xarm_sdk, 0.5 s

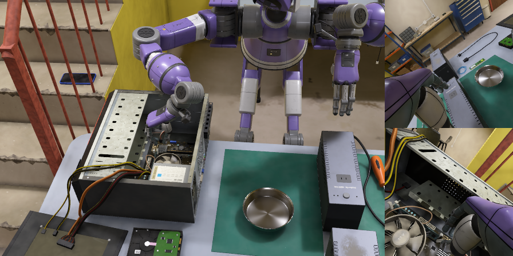R 551 -358 89, 3 -2 -100, 6 -100 3, 14, tips 15 32 124, 24 61 125, 6 61 125, -10 40 66. L 551 176 309, 0 0 -100, -100 0 0, 96, tips 15 12 123, 21 -106 124, 4 -106 125, -13 -107 122. Camera 1593 -17 1194, -70 -15 -70, -15 99 -7
right.set_servo_cartesian([551.3, -358.4, 88.6, 178.5, -1.6, 3.3])
right.set_gripper_position(120)
right.move_thumb(15.3, 32.4, 124.3)
right.move_index(23.6, 60.8, 125.2)
right.move_middle(6.3, 61.1, 125.2)
right.move_ring(-9.9, 40.1, 66.5)
left.set_servo_cartesian([551.0, 176.1, 309.4, 179.9, 0.0, -89.9])
left.set_gripper_position(850)
left.move_thumb(15.1, 12.0, 123.1)
left.move_index(21.1, -105.7, 124.2)
left.move_middle(4.0, -106.2, 125.3)
left.move_ring(-12.5, -106.9, 121.6)

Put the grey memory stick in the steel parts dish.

right.set_servo_cartesian([565.8, -368.5, 76.3, 175.0, -2.3, 0.2])
right.set_gripper_position(132)
right.move_thumb(15.0, 31.9, 124.6)
right.move_index(23.9, 61.4, 125.5)
right.move_middle(6.3, 61.6, 125.4)
right.move_ring(-9.9, 40.2, 65.6)
left.set_servo_cartesian([551.0, 176.2, 309.3, 179.9, 0.0, -89.9])
